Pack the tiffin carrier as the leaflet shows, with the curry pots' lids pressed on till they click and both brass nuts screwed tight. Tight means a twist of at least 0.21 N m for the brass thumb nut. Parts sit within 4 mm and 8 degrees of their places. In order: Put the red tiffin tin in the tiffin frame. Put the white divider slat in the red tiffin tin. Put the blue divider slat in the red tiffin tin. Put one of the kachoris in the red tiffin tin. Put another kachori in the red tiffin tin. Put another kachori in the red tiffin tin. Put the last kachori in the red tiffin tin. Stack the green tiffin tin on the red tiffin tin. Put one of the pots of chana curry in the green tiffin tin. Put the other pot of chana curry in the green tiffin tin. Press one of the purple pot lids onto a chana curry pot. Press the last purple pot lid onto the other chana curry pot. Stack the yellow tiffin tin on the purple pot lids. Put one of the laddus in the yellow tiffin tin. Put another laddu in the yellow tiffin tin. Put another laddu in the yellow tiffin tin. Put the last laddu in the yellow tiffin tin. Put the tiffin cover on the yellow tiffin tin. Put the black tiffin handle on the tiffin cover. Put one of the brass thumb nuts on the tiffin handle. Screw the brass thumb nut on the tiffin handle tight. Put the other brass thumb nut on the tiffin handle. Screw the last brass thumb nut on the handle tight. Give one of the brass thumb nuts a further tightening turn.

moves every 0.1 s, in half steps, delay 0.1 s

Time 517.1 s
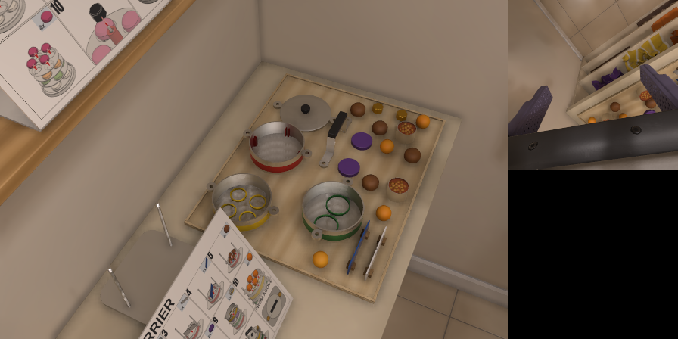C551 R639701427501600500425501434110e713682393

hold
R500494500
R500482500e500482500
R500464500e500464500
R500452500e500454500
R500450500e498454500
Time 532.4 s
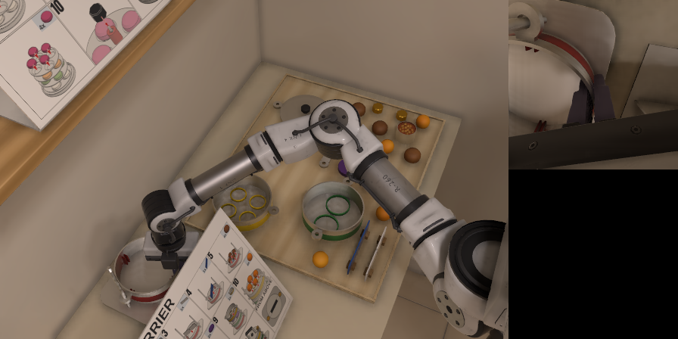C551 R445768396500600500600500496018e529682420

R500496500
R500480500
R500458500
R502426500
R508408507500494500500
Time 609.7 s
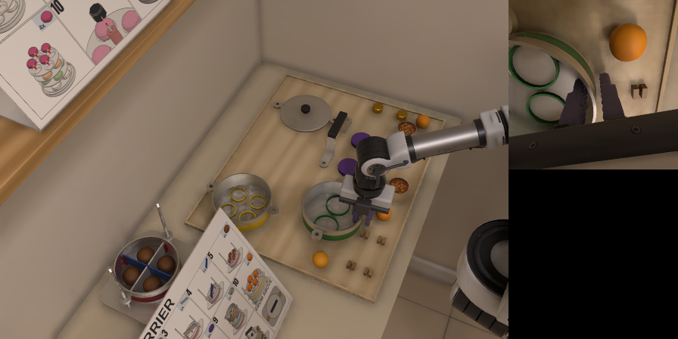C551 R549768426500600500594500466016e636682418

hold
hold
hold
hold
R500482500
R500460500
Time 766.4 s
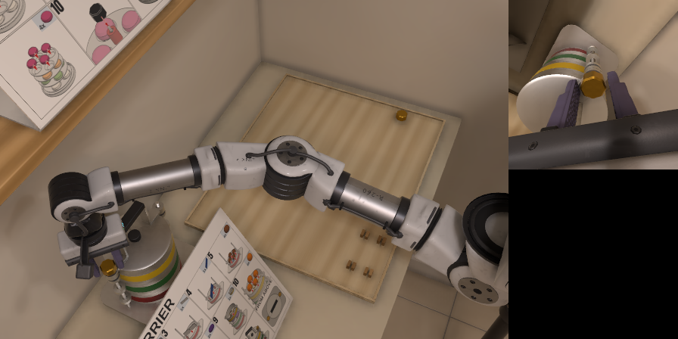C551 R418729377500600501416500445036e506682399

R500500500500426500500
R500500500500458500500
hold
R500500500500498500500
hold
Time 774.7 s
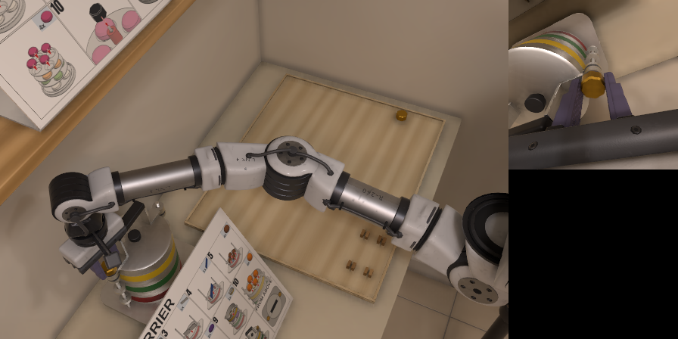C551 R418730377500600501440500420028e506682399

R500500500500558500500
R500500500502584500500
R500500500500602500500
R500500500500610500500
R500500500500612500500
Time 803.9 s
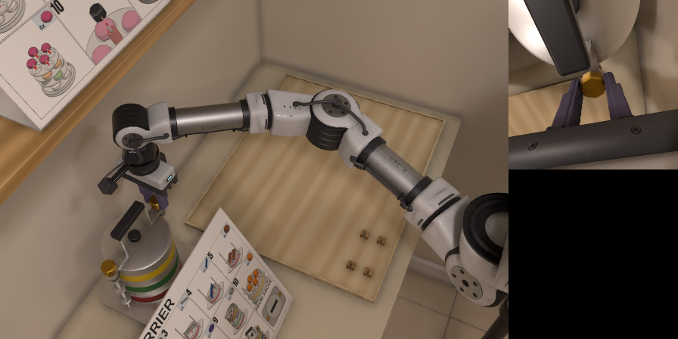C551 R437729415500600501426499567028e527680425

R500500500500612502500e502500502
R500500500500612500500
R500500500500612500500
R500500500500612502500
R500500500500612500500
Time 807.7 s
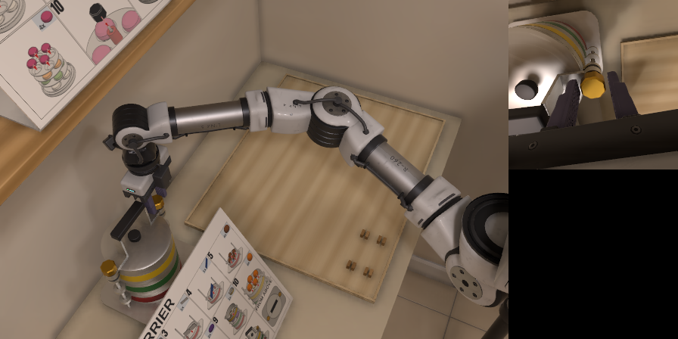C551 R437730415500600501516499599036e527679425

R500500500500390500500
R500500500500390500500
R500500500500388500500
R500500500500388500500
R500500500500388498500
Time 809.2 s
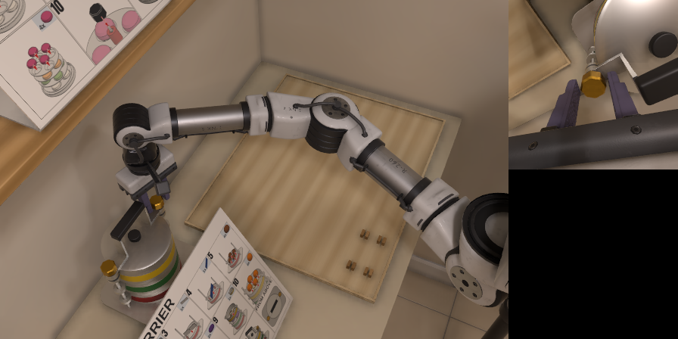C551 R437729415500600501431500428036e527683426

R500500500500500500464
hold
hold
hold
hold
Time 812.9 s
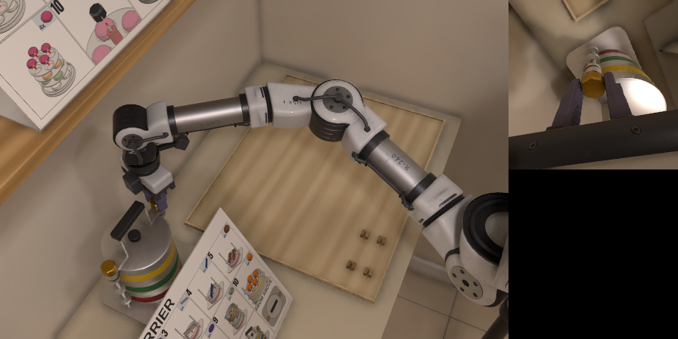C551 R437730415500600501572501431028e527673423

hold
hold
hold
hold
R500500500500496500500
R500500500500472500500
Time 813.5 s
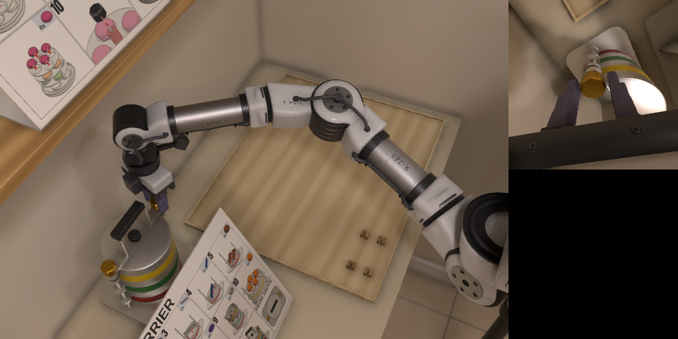C551 R437730415500600501573501432036e527673423

R500500500500442500500
R500500500500414500500
R500500502500398500500
R500500502500390500500
R500500500500388500500
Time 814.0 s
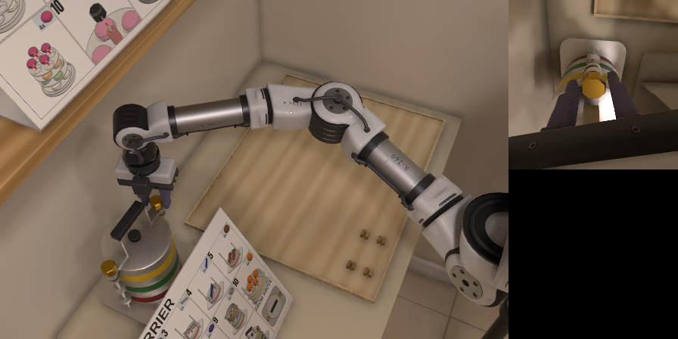C551 R437730415500600501600500505036e527675424

R500500500500388500500
R500500500500388500500
R500502500500388500500
R500500500502388500500
R500500500502388500500
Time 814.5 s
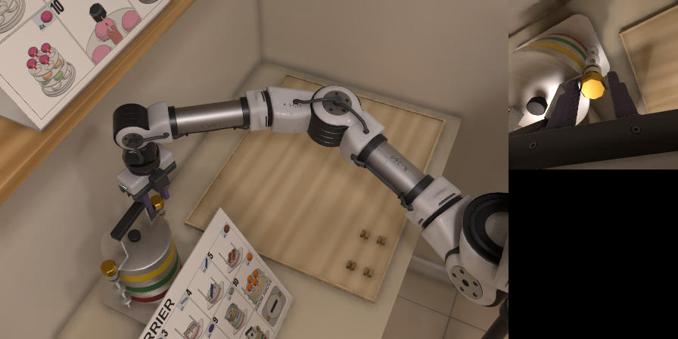C551 R437730415500600501546499589036e527678425

R500500500500388500500
R500500500500388500500
R500500500500390500500
R500500500500390500500
R500500500500388500500
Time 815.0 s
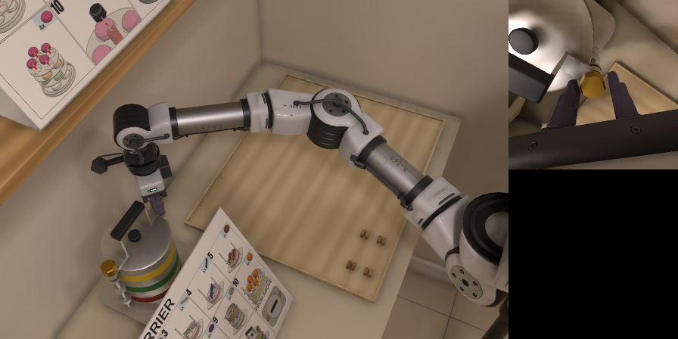C551 R437730415500600501446499584036e527680425

R500500500500388500500
R500500500500388500500
R500502500500388498500
R500502500502388498500
R500500498500388500500
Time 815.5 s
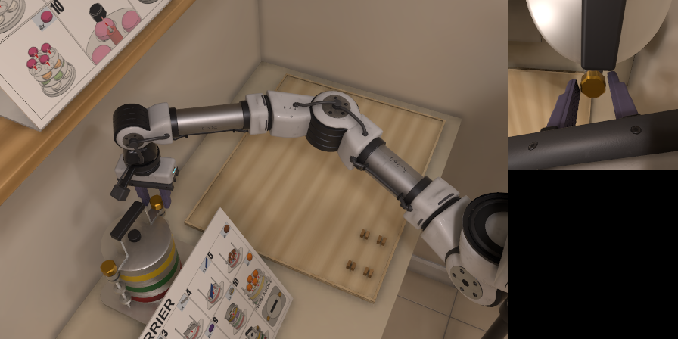C551 R437730415500600501400500495036e527682425

R500498500500392500500
R500500500500406500500
R500500500500426500500
R500500500500458500500
R500500500500486500500
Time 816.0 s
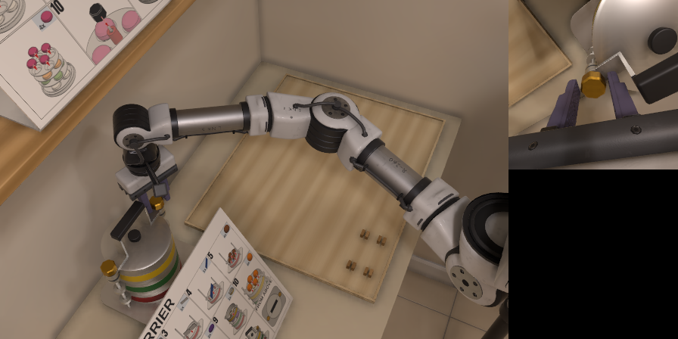C551 R437730415500600501430501428036e527683426

hold
hold
R500500500500500500464
hold
hold
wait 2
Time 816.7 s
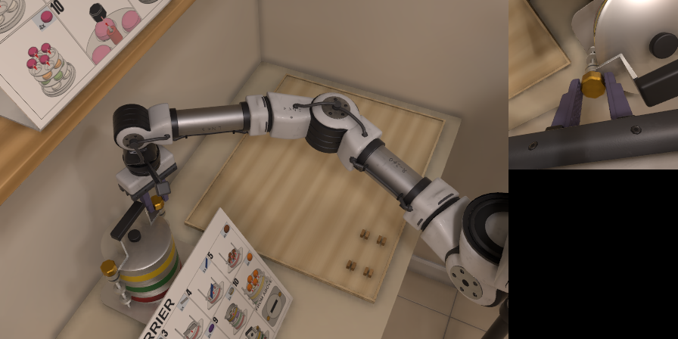C551 R437730415500600501431501427028e527683426

hold
R500500500500516500500
R500500500500544500500
R500500500500572500500
R500500500500596500500
R500500500500608500500
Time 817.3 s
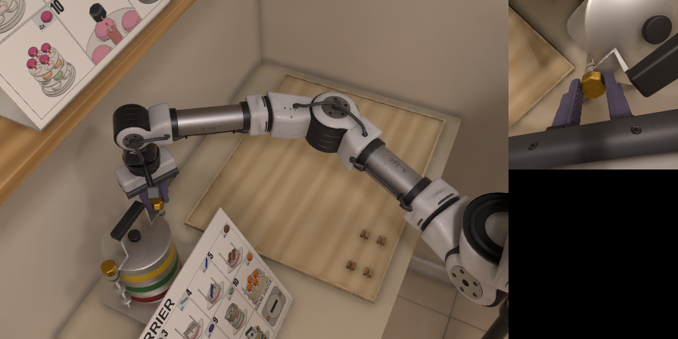C551 R437730415500600501408500460028e527682426

R500500500500610500500
R500500500500612500500
R500500500500612500500e500502500
R500500500500612500500
R500500500500612502500
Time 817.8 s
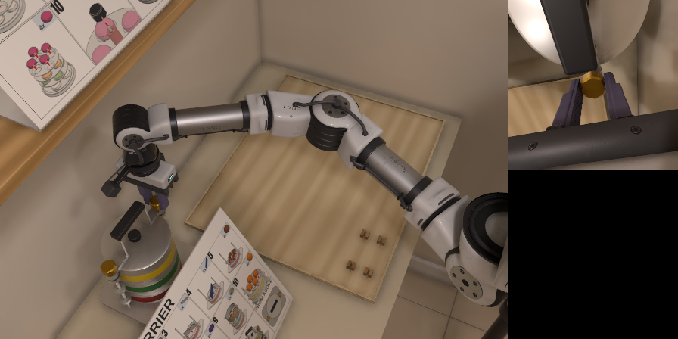C551 R437730415500600501419500559028e527681425

R500500500500612502500
R500500500500612500500
R500500500500612500500
R500500500500612500500
R500500500500612500500
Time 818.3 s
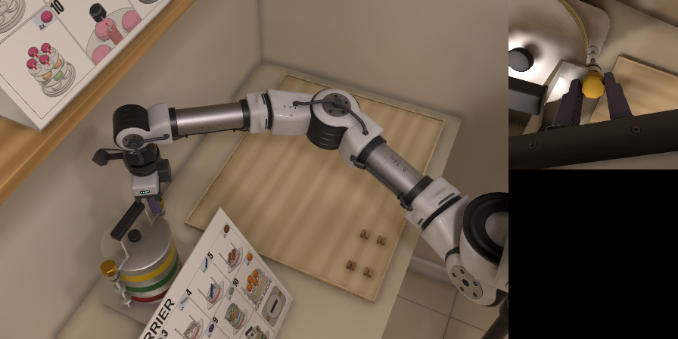C551 R437730415500600501510499599028e527679425

R500500500500612500500
R500500500500612502500
R500500500500612502500
R500500500500612500500
R500500500498612500500
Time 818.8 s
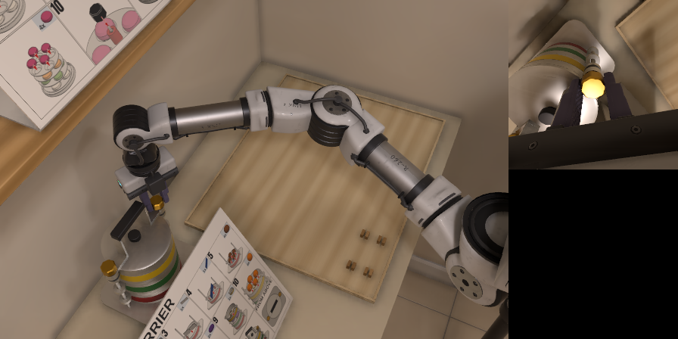C551 R437730415500600501591499541028e527676424

R500500500500612502500
R500500500500612502500
R500500500500602500500
R500500500500586500500
R500500500500558500500
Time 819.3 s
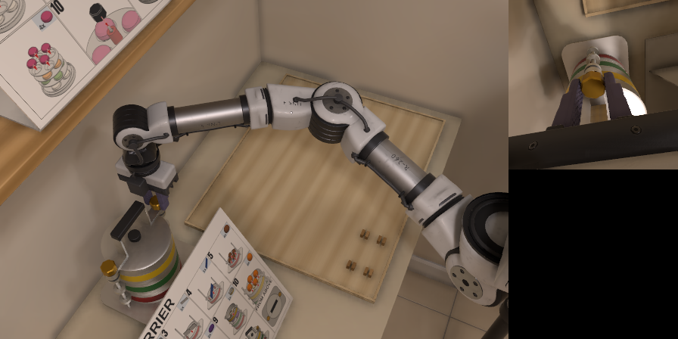C551 R437730415500600501584500446028e527674424

R500500500500526500500
hold
hold
R500500500500500500515
R500500500500500500508
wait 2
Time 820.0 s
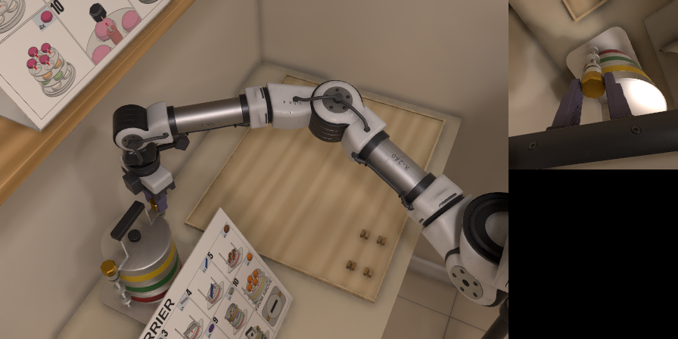C551 R437730415500600501572501431028e527673424

hold
hold
R500500500500496500500
R500500500500470500500
R500500500500442500500
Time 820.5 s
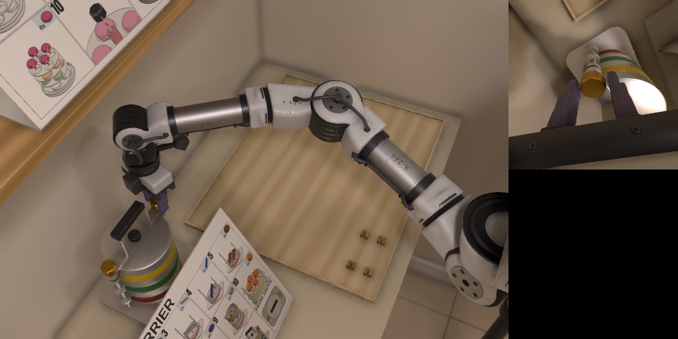C551 R437730415500600501575501434036e527674424

R500500502500416500500
R500500502500398500500
R500500500500390500500
R500502500500388500500
R500500500500388500500
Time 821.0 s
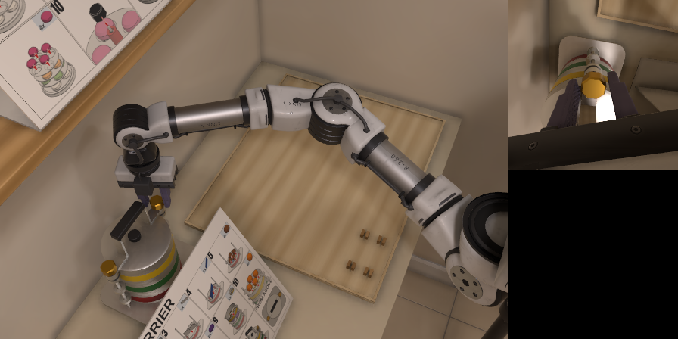C551 R437730415500600501599500515036e527676425

R500500500500388500500
R500500500500388500500
R500500500500388500500
R500500500500388500500
R500500500500388500500
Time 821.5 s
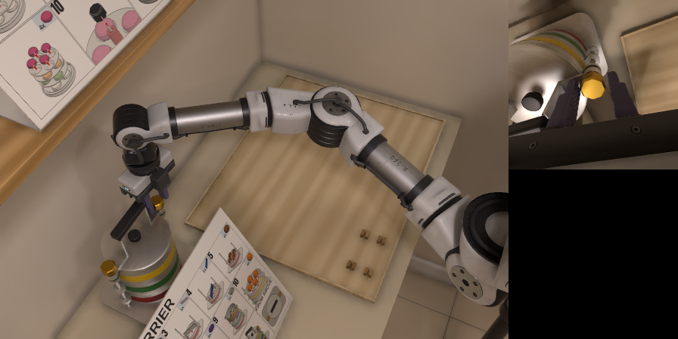C551 R437730415500600501536499593036e527679425

R500500500500388500500
R500500500500388500500
R500500500500388500500
R500500500500388500500
R500500500500390500500
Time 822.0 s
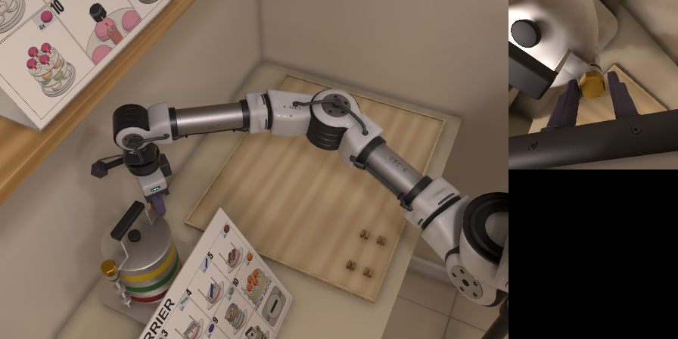C551 R437730415500600501437499578036e527681425

R500500500500390500500
R500500500500388500500
R500500500500388500500
R500500500500388500500
R500500500500390500500
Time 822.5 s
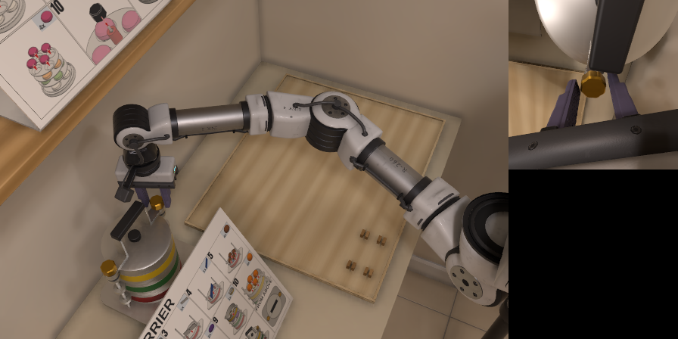C551 R437730415500600501401500485036e527682426

R500502500500406500500
R500502500500426500500
R500500500500458500500
hold
hold
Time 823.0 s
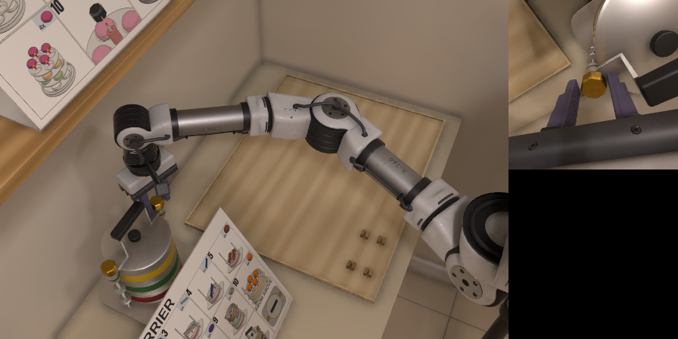C551 R437730415500600501431500428036e527683426

R500500500500500500464
hold
hold
hold
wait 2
R500500500500506500500
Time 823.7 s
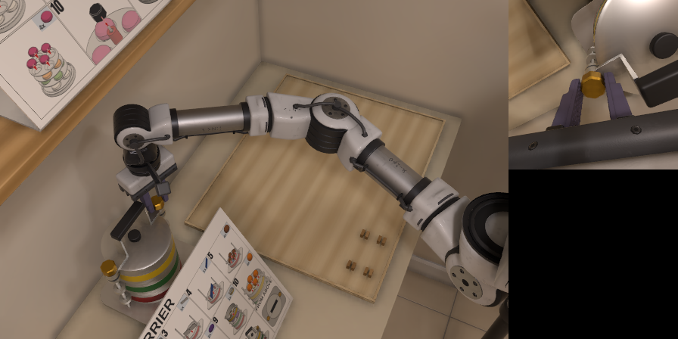C551 R437730415500600501431500427028e527683426

R500500500500530500500
R500500500500558500500
R500500500500584500500
R500500500500602500500
R500500500500610500500
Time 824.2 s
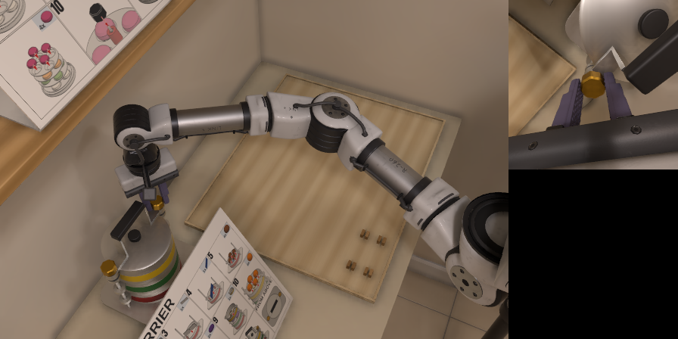C551 R437730415500600501405500469028e527682426

R500500500500612500500
R500500500500612500500
R500500500500612500500e502502500
R500500500500612500500
R500500500500612500500
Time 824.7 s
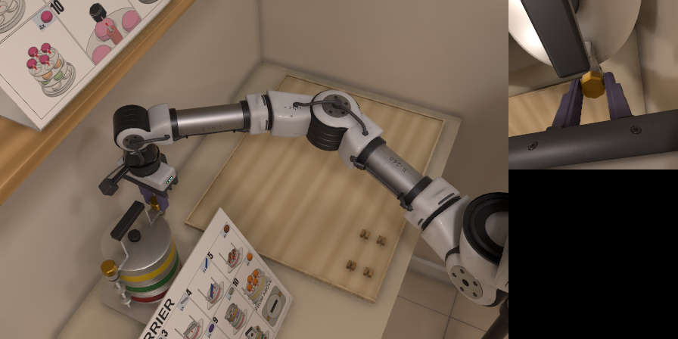C551 R437730415500600501426499567028e527681425

R500500500500612500500
R500500500500612502500
R500500500500612502500
R500500500500612500500
R500500500498612500500
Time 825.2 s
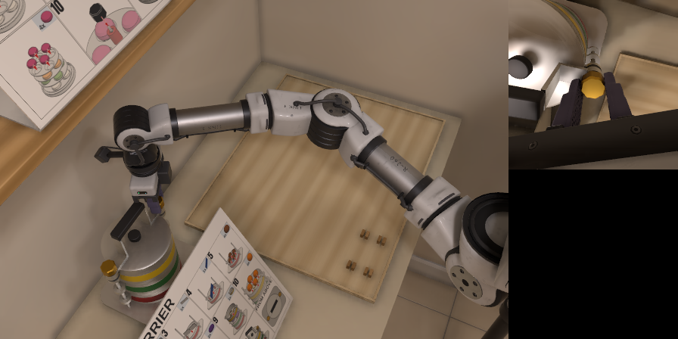C551 R437730415500600501521499598028e527679425

R500500500498612500500
R500500500500612500500
R500500502500612502500
R500500502500612502500
R500500502500612500500
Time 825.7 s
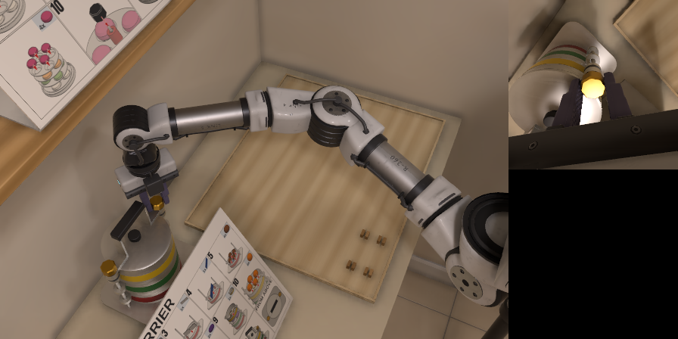C551 R437730415500600501595500531028e527677425

R500500500500612500500
R500500500500608500500
R500500502500594500500
R500500502500574500500
R500500502500542500500
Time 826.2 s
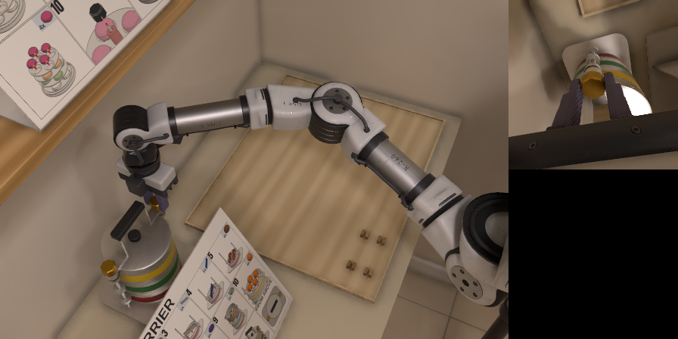C551 R437730415500600501580500440028e527674424

hold
R500500500500502500500
hold
hold
R500500502500500500515
R500500502500500500508
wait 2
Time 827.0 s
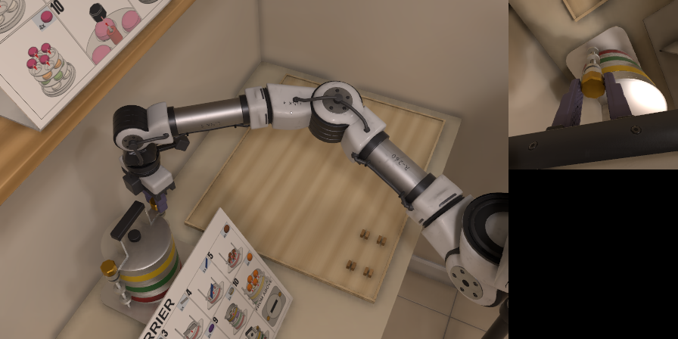C551 R437730415500600501572501431028e527674424

hold
hold
R500500498500494500500
R500500498500466500500
R500500500500432500500
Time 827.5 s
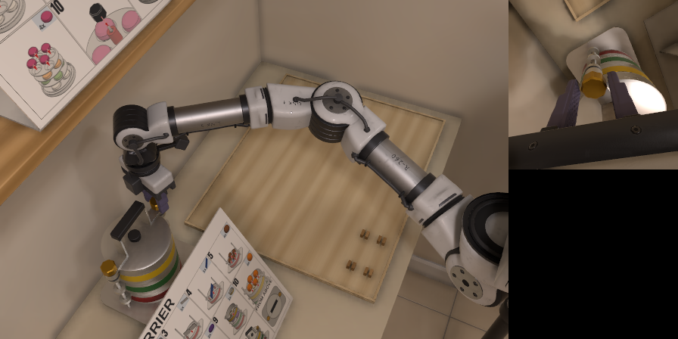C551 R437730415500600501579500439036e527674424

R500500500500408500500
R500500500500394500500
R500500500500390500500
R500500500500388500500
R500500500500388500500
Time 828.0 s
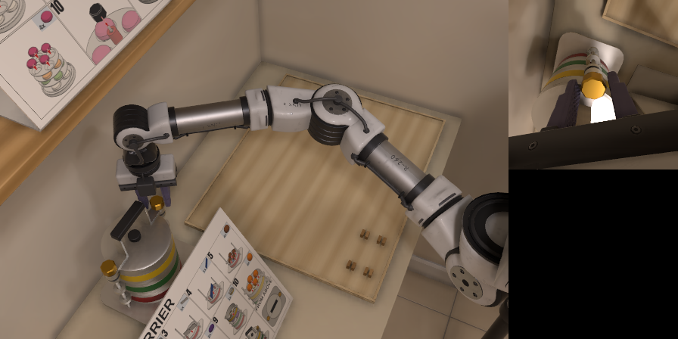C551 R437730415500600501595500530036e527677425

R500500500502388500500
R500500500502388500500
R500500498500388500500
R500502500500388500500
R500500500500388500500
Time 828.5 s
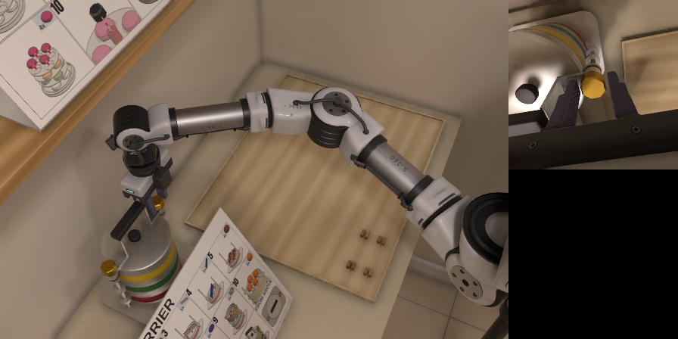C551 R437730415500600501521499598036e527679425

R500500500500388500500
R500500500500390500500
R500500500500400500500
R500500500500416500500
R500500500500450500500
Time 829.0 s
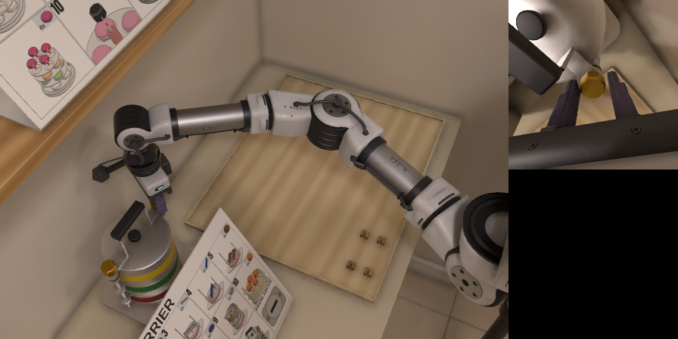C551 R437730415500600501433499574036e527681426

hold
hold
hold
R500500500500500500465
hold
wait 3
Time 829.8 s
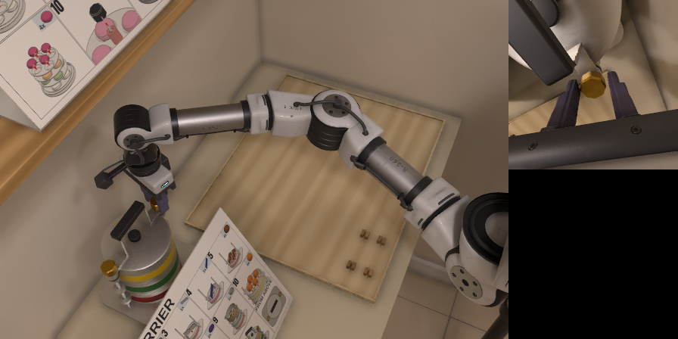C551 R437730415500600501427499569032e527681426

hold
hold
hold
R500500500500512500500
R500500500500530500500
R500500500500554500500
